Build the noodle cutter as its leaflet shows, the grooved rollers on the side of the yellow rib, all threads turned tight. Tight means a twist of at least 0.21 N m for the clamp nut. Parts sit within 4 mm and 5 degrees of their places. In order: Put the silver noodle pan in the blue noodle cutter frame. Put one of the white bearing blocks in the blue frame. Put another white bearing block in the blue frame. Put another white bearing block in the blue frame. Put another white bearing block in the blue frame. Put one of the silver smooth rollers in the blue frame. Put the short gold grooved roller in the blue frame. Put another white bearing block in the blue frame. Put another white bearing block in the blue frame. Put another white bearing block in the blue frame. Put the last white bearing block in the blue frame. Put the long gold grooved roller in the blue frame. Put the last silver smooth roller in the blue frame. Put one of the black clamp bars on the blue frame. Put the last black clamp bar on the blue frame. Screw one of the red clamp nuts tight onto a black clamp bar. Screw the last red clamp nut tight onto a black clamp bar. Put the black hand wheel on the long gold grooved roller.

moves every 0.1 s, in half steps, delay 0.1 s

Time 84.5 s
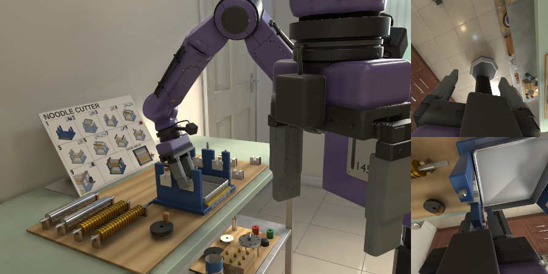C515 R484592468531593482550500586040e517485440 L524537317500600500453500588094e605485296

hold
R500496500
R500478500
R500454500499496502500
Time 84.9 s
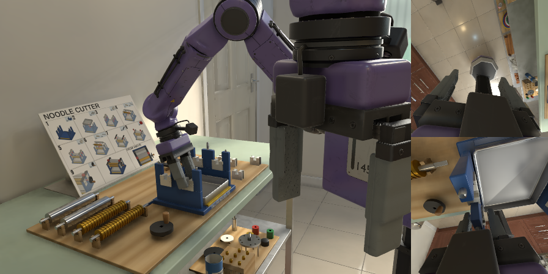C515 R484591468531593482550500586040e517485439 L524537317500600500453500588094e605485296

R500420500495480509500
R496394499494462515500
R477386500490444522500e570454502
R452392499491430524500
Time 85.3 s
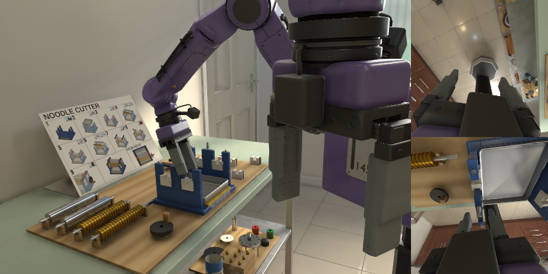C515 R483579468528595484540504592040e523480439 L524537317500600500453500588094e605485296

R418424497491426524500
R385458494491424524500
R365484492493428523500
R355498491493428523500
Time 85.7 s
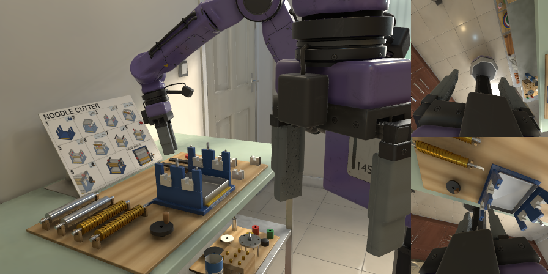C515 R468567468520597489495512599040e526477443 L524537317500600500453500588094e605486296

R355510491496428522500
R357522490498428522500e421558527
R363542492500428523500e419568520
R367562491500428521500
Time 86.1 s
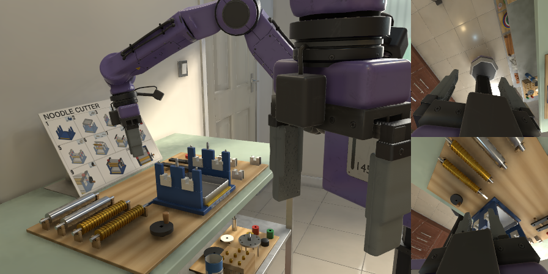C515 R445570467512599494456511589040e514486448 L524537317500600500453500588094e605485296

R371576492501428519500
R375582493503428520500
R385584494503434518500
R399582496504442516500
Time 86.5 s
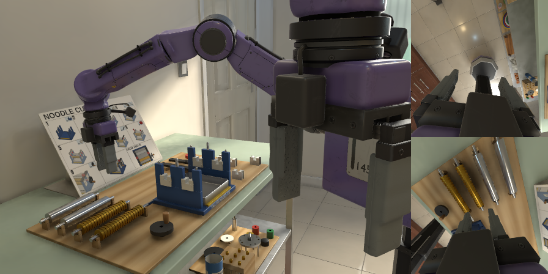C515 R426581465505600498425505566040e502500451 L524537317500600500453500588094e605485296

R430574497503460511500
R461564499502476509500
R484544499
hold
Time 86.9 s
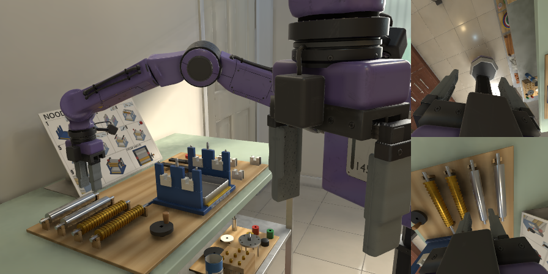C515 R417592465501600500414501551040e496511453 L523537317500600500453500588094e605485296

R498510499
hold
hold
hold
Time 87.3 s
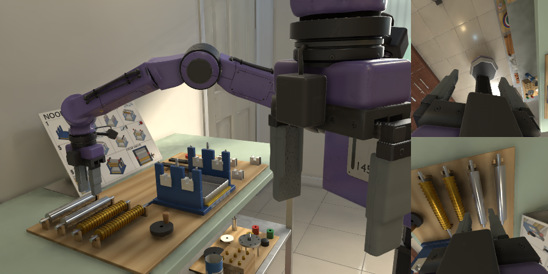C515 R417593465500600500414500551040e496512453 L524537317500600500453500588094e605485296

R498520501
R498540501
R498558501501500498500
R496566501
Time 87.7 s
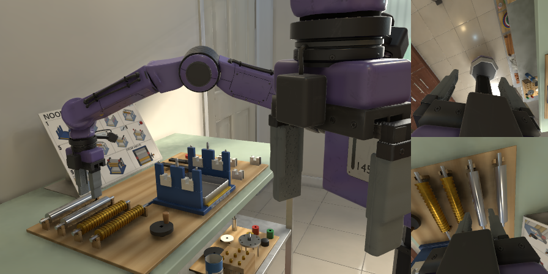C515 R417598465500600500414500551040e495515453 L524537317500600500453500588094e605485296

R498564499
R498554499
R500536500
hold
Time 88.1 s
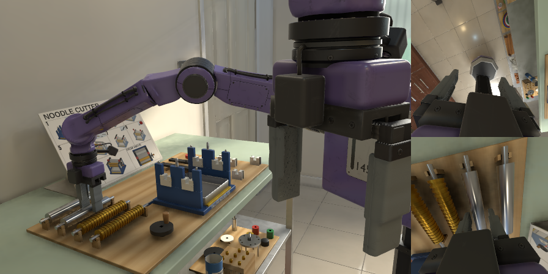C515 R416606465501600500414501551040e493520453 L524537317500600500453500588094e605485296

hold
hold
hold
R502500501500500500460
hold
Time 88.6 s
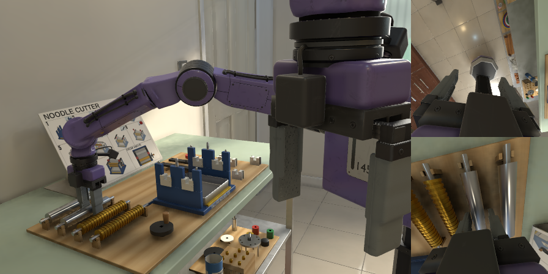C515 R416608465500600500414500551040e493521453 L524537317500600500453500588094e605485296

hold
hold
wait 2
R498496499
R499476502
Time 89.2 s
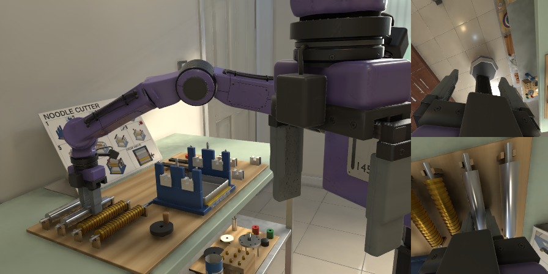C515 R417608465501600500414501551028e493521453 L524537317500600500453500588094e605485296

R507452504
R525424514e525426493
R547402524
R571390535
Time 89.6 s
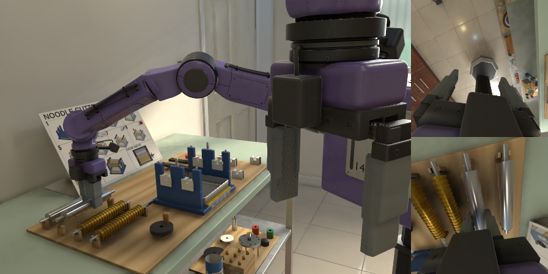C515 R418601466501600500414500551028e494516453 L523537317500600500453500588094e605485296

R583388543
R592390547500500500500
R596394550
R602402552
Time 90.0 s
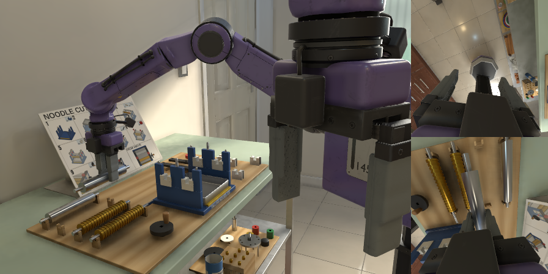C515 R430585473500600500414500551028e503498453 L523537317500600500453500588094e605485296

R607410556
R614426558e590422511
R620440561
R625460565e585442500
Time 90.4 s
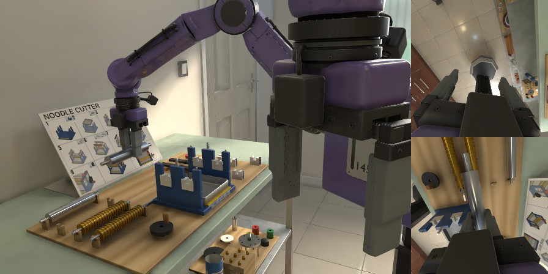C515 R449571482500600500414499551028e521480456 L524537317500600500453500588094e605485296

R628476568e574454482
R632488569e559468463
R629496566e542478450
R616520558e515494448
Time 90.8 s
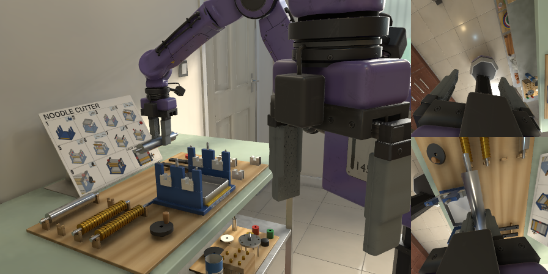C515 R469568493500600500414500551028e531474452 L524537317500600500453500588094e605485296

R596548549e490506464
R563572533e472516488
R534582520e465520507
R514572508e466518515
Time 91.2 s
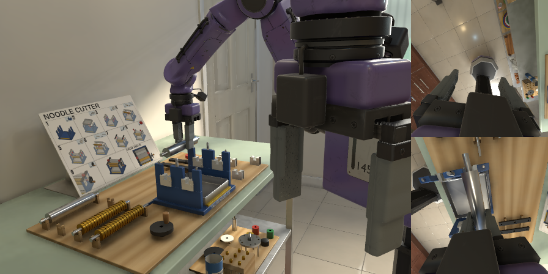C515 R481578499500600500414500551028e529475449 L524537317500600500453500588094e605486296

R506552502
R502530499
R502514499
hold
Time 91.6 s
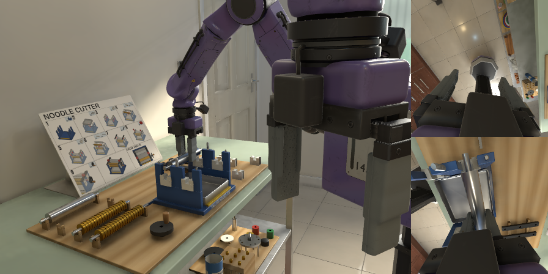C515 R481585499500600500414500551028e525477450 L523537317500600500453500588094e605485296

hold
hold
hold
hold
hold
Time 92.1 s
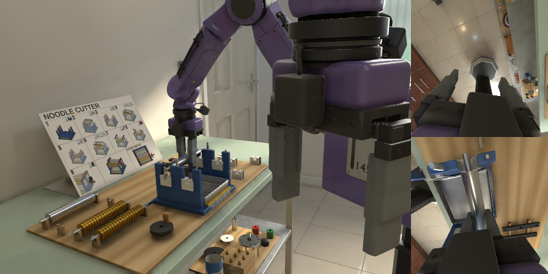C515 R482586499500600500414500551028e525477451 L524537317500600500453500588094e605485296

R500496500499500502500
hold
hold
hold
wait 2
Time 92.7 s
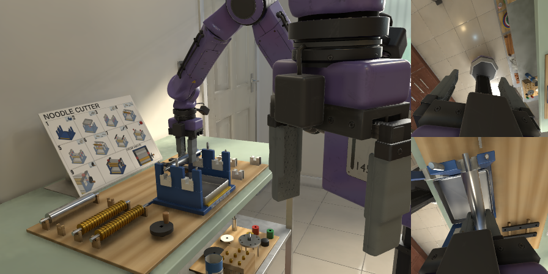C515 R482585499500600500414500551028e525477451 L523537317500600500453500588094e605485296

R502496499
hold
hold
R501496498
hold
R501496498
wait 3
R498498499498498499500
R498502499
R498506499
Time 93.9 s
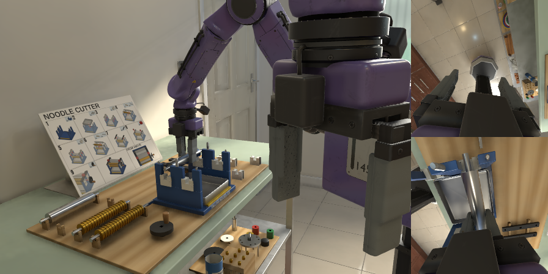C515 R481585499500600500414500550028e525477451 L524537317500600500453500588094e605485296

R500510500
R500512500
R500512500
R501512498
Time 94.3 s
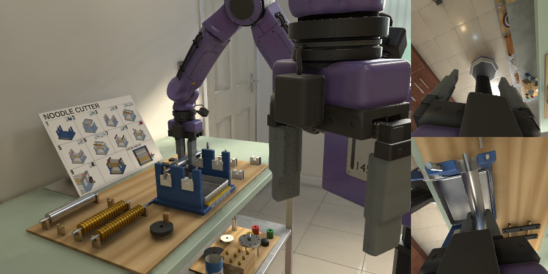C515 R481587499500600499413500550028e524478452 L523537317500600500453500588094e605485296

R500512500
R502512499
R502512501
R502512501
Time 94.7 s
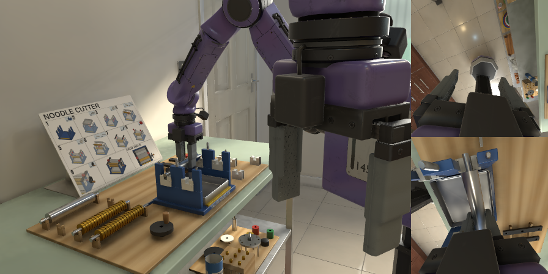C515 R481590499500600499413500550028e523479453 L523537317500600500453500588094e605485296

R500508500
R501504498
R501500498
hold
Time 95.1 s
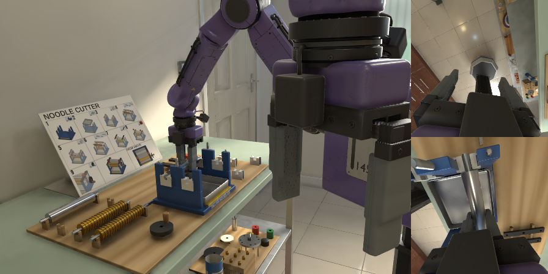C515 R481592500500600500413500550028e522479454 L524537317500600500453500588094e605485296

hold
hold
R501500498500500500512
hold
hold
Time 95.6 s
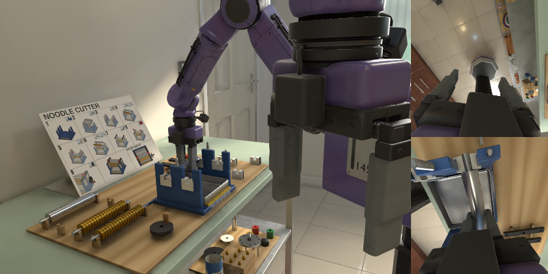C515 R481592499500600500413500550039e522479453 L524537317500600500453500588094e605485296

hold
R500498500
R497476497
R490450493
R470424475e526486462
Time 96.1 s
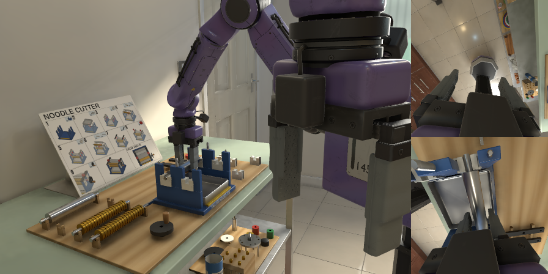C515 R481591499500600500413500550040e522479453 L524537317500600500453500588094e605485296

R446410455e523490450
R423416434e509498446
R404432420e493508452
R392460411498502499500e474520459
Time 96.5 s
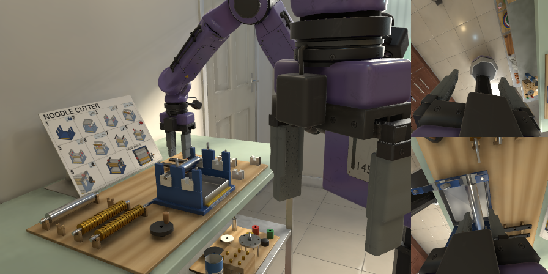C515 R472577492500600500413500550040e526477444 L524537317500600500453500588094e605485296

R384484404e460532466
R383510402e448544471
R385528402e441552475
R388546403e435562479
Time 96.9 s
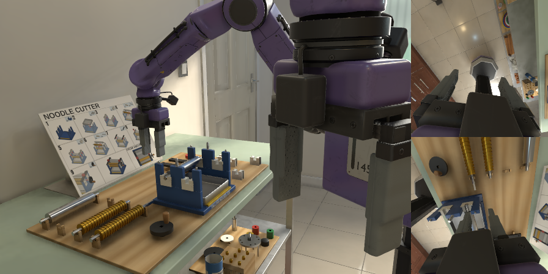C515 R454574478500600500414500551040e518484439 L524537317500600500453500588094e605485296

R390558406e435570481
R396568412e436576484
R404572420e437580486
R429570442
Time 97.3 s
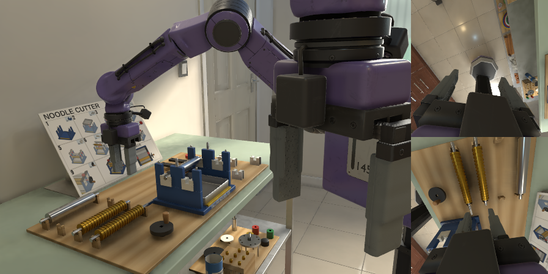C515 R437583464501600500414501551040e508495436 L524537317500600500453500588094e605485296

R457564463
R480546484
hold
hold
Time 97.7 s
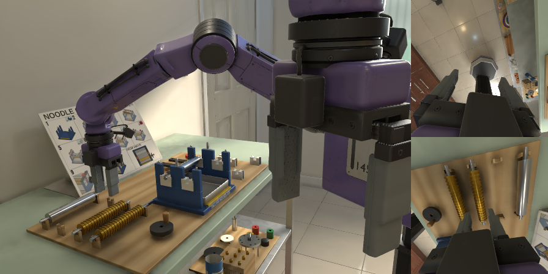C515 R430592457501600500414501551040e503502436 L523537317500600500453500588094e605485296

hold
hold
hold
hold
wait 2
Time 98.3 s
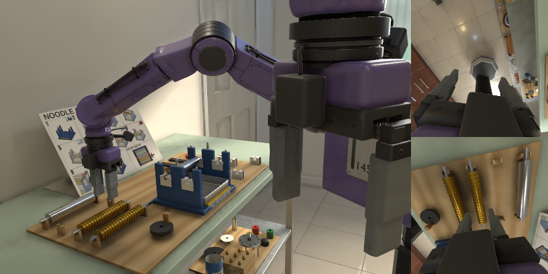C515 R430593457500600499414500551040e503502436 L524537317500600500453500588094e605485296

R500500500
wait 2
R500522500
R498542499502500501500
R498560499
R498566499
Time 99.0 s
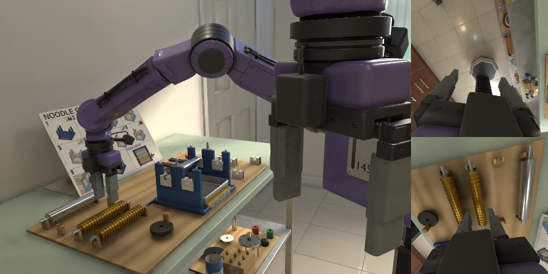C515 R430598457500600500414500551040e501505436 L524537317500600500453500588094e605485296

R500564500
R500554500
R500536500
hold
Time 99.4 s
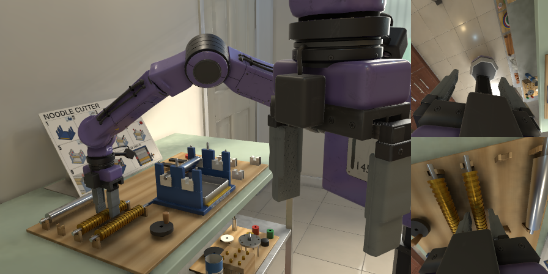C515 R430606457500600500414500551040e499508436 L524537317500600500453500588094e605485296

hold
hold
hold
R500500500500500500460
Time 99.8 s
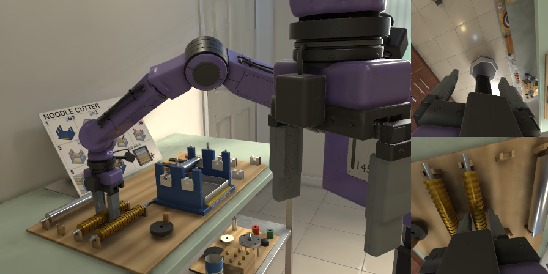C515 R430608457500600500414500551040e499510436 L524537317500600500453500588094e605485296

hold
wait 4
R498496501
R499476502
R503448503e516470494
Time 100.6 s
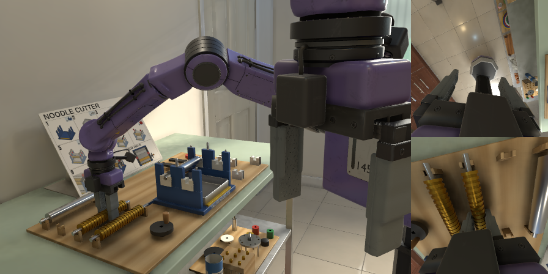C515 R430608457500600500414500551028e499509436 L524537317500600500453500588094e605485296

R516410509e531444492
R529382515e548424493
R546364522e559414498
R557360527e566410500
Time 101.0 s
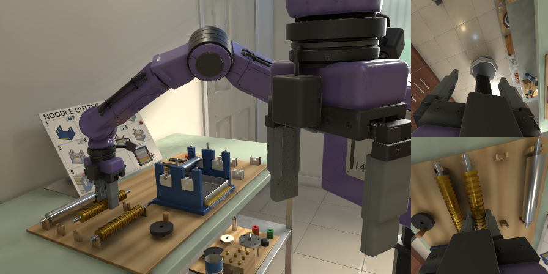C515 R432595459500600500414499551028e505499435 L523537317500600500453500588094e605485296

R569366534e574410503
R583378543e580414502
R602402552
R618426559
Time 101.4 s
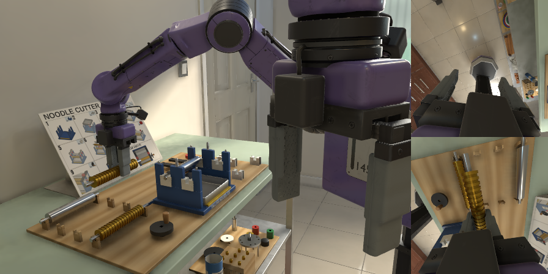C515 R443575464499600500414499551028e517486435 L523537317500600500453500588094e605485296

R631454565
R637474566e584446505
R638488569e578456504
R638494569e576462505
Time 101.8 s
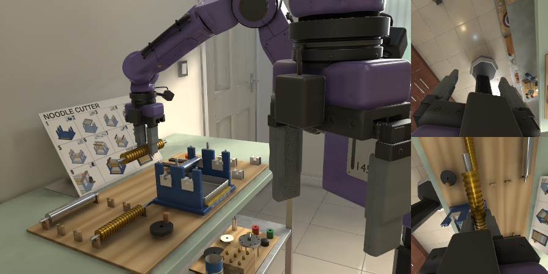C515 R462568474499600500414499551028e530476436 L524537317500600500453500588094e605485296

R641496568e566472496
R639500567e557480491
R632518563e534490485
R616540554e509500490
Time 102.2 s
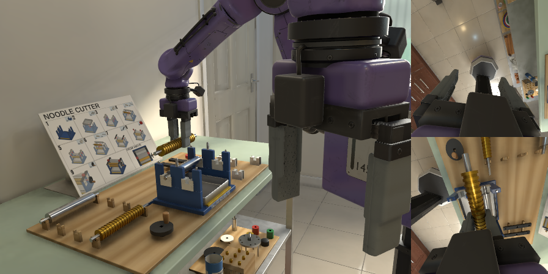C515 R481568483499600500414499551028e538473436 L523537317500600500453500588094e605485296

R581566538e480506505
R546584522e461510520
R520580510e457512527
R508562502e466510525
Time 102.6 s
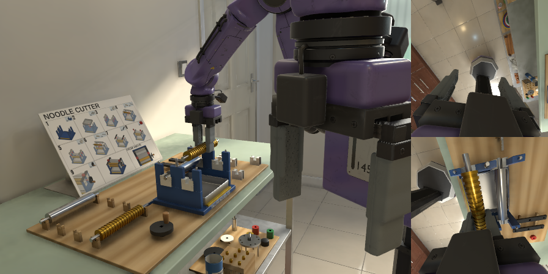C515 R496578490500600500414500551028e535473437 L524537317500600500453500588094e605485296

R504538501e479508517
R504518499
hold
hold
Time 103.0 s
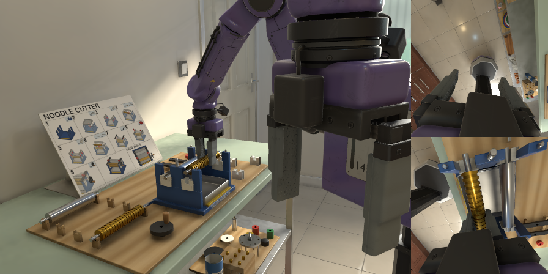C515 R496585491500600500414500551028e533474439 L524537317500600500453500588094e605485296

hold
hold
hold
hold
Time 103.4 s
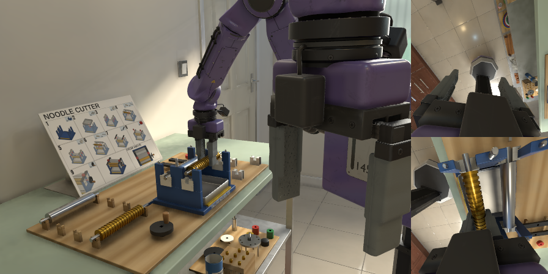C515 R496585491500600500414500551028e533474439 L524537317500600500453500588094e605485296

hold
R501498498
R501500498498498501500
R501502498
R501506498
R500508500
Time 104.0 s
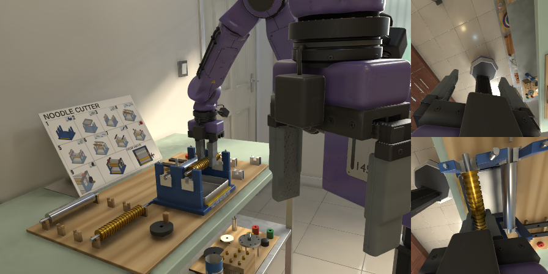C515 R496586491500600499414500550028e532474440 L524537317500600500453500588094e605485296

R500510500500500500500
R500512500
R501512498
R501512498
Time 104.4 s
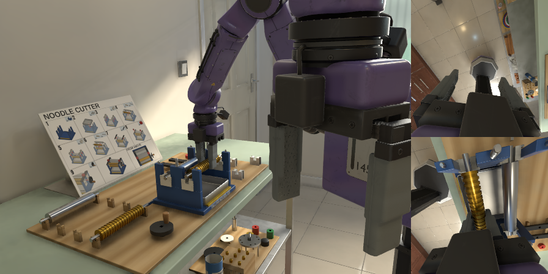C515 R496588491500600499413500550028e531475441 L524537317500600500453500588094e605485296

R502512499
R502512501
R502512501
R500510500
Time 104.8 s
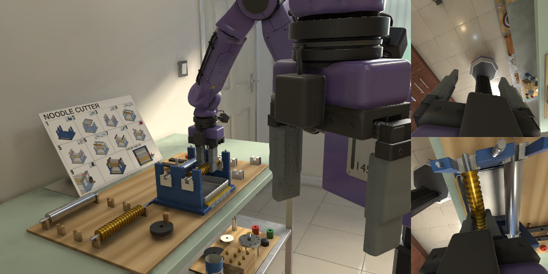C515 R496591491500600500414500550028e530475443 L524537317500600500453500588094e605485296

hold
hold
hold
R501500498500500500510
